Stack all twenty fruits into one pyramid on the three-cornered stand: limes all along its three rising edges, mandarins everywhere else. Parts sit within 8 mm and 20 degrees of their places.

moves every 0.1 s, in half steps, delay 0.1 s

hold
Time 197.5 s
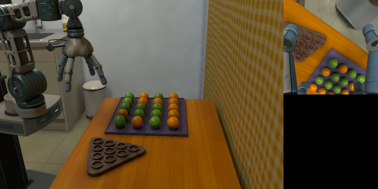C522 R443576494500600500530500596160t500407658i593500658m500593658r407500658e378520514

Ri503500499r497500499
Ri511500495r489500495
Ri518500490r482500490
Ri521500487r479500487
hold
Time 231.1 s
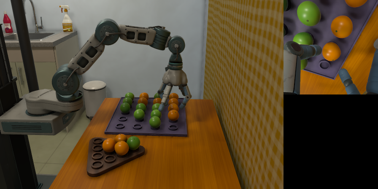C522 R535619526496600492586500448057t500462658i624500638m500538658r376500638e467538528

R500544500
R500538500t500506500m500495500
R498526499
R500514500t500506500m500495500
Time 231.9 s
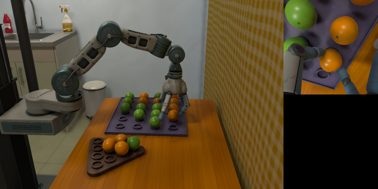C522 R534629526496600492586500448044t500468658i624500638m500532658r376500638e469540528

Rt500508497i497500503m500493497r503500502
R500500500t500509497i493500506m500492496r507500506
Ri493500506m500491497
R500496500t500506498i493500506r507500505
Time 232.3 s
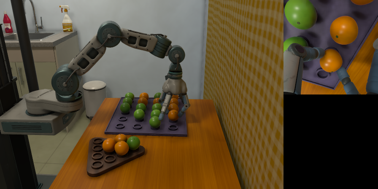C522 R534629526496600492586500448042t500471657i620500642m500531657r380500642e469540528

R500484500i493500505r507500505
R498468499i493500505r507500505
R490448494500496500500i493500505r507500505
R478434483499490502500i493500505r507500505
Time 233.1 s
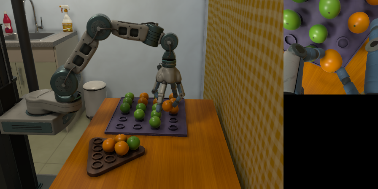C522 R523613518497599490593500462041t500471657i606500652m500531657r396500653e453529523

R409494437495464503500
R409498434496464502500
R409500437496466502500e412478458
R409502437496466502500
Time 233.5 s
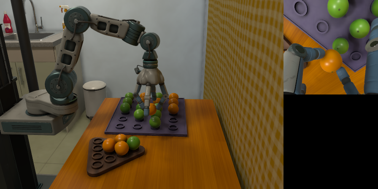C522 R504611504499599486599499488041t500471657i608500651m500531657r402500655e434522514

R409502434494464500500
R409502437494464500500
R409504437494466500500
R412508437496466502500
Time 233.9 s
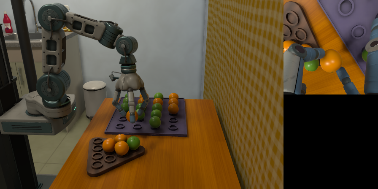C522 R484612490504598483599499515041t500471657i608500651m500531657r402500655e414519508

R421514445496470502500
R434518457497476500500
R457522471497484500500
R476524482499492502500
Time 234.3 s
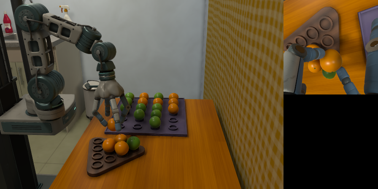C522 R469615479508598481594499535041t500471657i608500651m500531657r402500655e401519505

R491516492499496502500
R498506499
Rm500490496r501500501
hold
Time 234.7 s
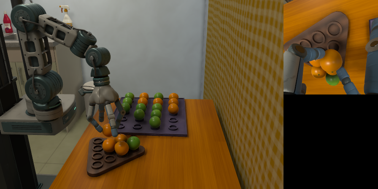C522 R467618478508598481593500538041t500471657i608500651m500531657r402500655e401519504

hold
R500514500
R499528502
R499532502
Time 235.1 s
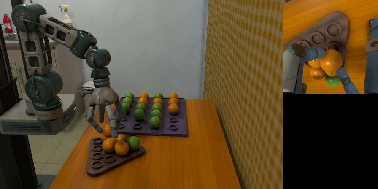C522 R467621478507598481593500537040t500471657i608500651m500531657r403500656e403519504

R498528499
R498524499
R500516500t500504499m500493498
R500508500t500501499m500498499e502500491
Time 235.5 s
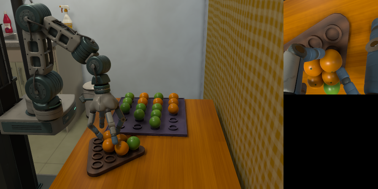C522 R467626478508598480593500537040t500471657i608500651m500531657r403500656e406519504

R500502500t500499500m500501500
Rt500497500m500503500
Rt500495500m500505500
Rt500492500i508500495m500507500r487500493
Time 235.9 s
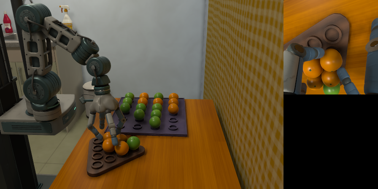C522 R467627478508598480593500537046t500468657i608500651m500533657r403500656e406519503

Ri511500492m500505500r485500492
Ri509500493r485500491
R500498500i506500495r486500490
R502486501i506500495r487500490
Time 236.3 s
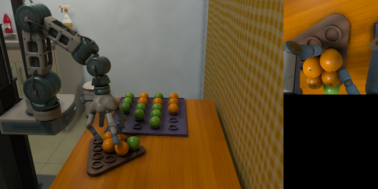C522 R467626478508598481593500537058t500461657i618500644m500538657r387500647e406519503

R505470504500502500500i506500495r489500491
R518462519503508500500
R538460536504514501500
R559468554506522502500
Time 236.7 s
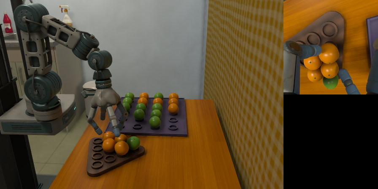C522 R471619482507598482595499532058t500461657i623500639m500538657r377500639e405519504

R571478564506528502500i501500499
R577486570506530502500
R578492572506528502500
R578494572506528500500
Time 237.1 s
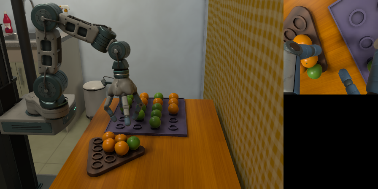C522 R486616496501599485599501512058t500461657i624500638m500538657r376500638e421520509

R579496571507528498500
R579496571507530498500
R579496571507530498500
R578496572507528498500
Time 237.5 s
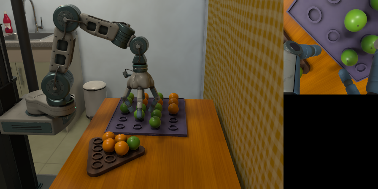C522 R503615512499599490599500490058t500461657i624500638m500538657r376500638e437523516

R576496571507528498500
R576498571507528498500
R579498571507528498500
R577500570507530495500
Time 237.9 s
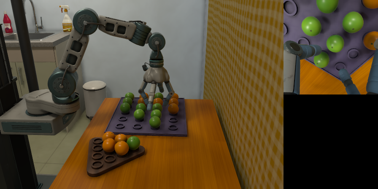C522 R517614525498600494596500471058t500461657i624500638m500538657r376500638e448526522

R576504568507530495500
R565510562505524497500
R556518551505520497500
R537522534504514495500
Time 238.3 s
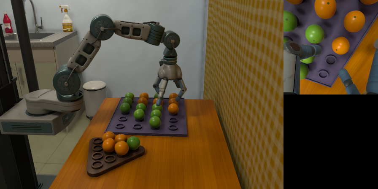C522 R534616540499600499587501451058t500461657i624500638m500538657r376500638e465535532

R521522518503508497500
R508514507
R502506501
hold
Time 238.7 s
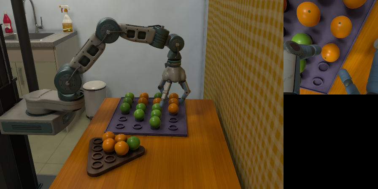C522 R536619543500600500586500448058t500461657i624500638m500538657r376500638e467537533

hold
R500518500
R500536500
R500544500
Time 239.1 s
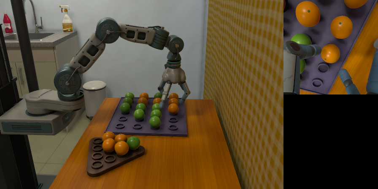C522 R536623543500600500586500448058t500461657i624500638m500538657r376500638e468538533

R500538500t500504500m500496500
R498526499
R500514500t500504500m500496500
R500506500t500504500m500496500
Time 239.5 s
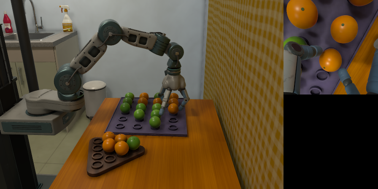C522 R536629543500600500586500448051t500465657i624500638m500535657r376500638e469539533

Rt500504500m500496500
Rt500504500m500496500
Rt500501500m500499500
Rt500503499i499500501m500495498r502500502
R500496500t500505498i495500504m500491497r506500505
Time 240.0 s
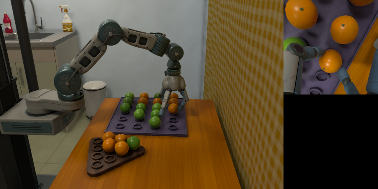C522 R536629543500600500586500448046t500468658i624500638m500533657r376500638e469539533

R500482500i493500506r507500506
R498466499t500506498i493500506m500491497r507500505
R491446489501502498500i493500505r507500505e476482485
R477434478501506498500i493500505r507500505e464472474
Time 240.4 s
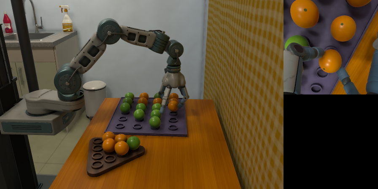C522 R535623542500600500585500448043t500469657i617500645m500531657r384500645e467537532

R454436455504512498500i493500505r507500505
R433450440507516495500i493500505r507500505
R420468428507520495500i493500505r507500504
R414480423508522497500i493500504r507500504
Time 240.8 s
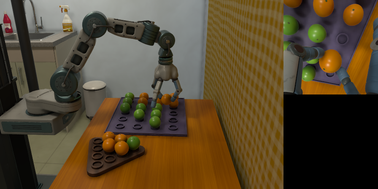C522 R523612530504600504579499439043t500469657i608500650m500531657r392500650e451527522

R415492421508520497500i495500503r508500504
R413496420508520494500
R413496420508522494500i496500502r506500503
R414496423507522495500
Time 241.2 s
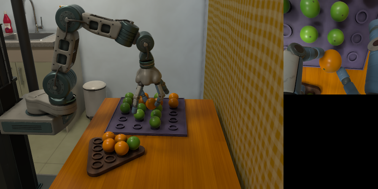C522 R505611514510599508568499427042t500469657i603500653m500531657r400500654e431521512

R415496421507520495500
R415496421505520494500i497500501r502500501
R415496421505522494500
R414498423505522494500i497500501
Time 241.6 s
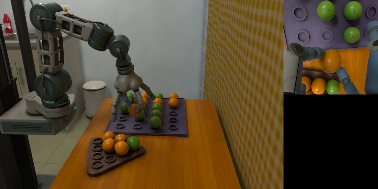C522 R487610497517598511556499417042t500469657i599500655m500531657r402500655e412519507

R415498421505522494500
R413498420505520494500
R414504423504520493500e434502493
R417512425504520493500e444502491
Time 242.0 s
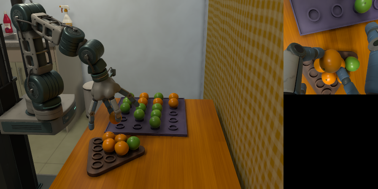C522 R469610480524596511543500410042t500469657i598500656m500531657r403500655e396519506

R429524436504518493500
R447534449502514494500
R467536468501508498500
R482532484500504500500
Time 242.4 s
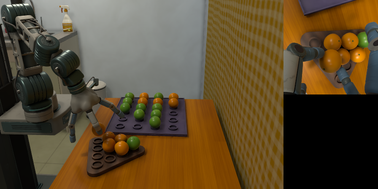C522 R457616469529595511533500406042t500469657i597500656m500531657r403500655e391519503

R495520496
hold
R500500500
hold
hold
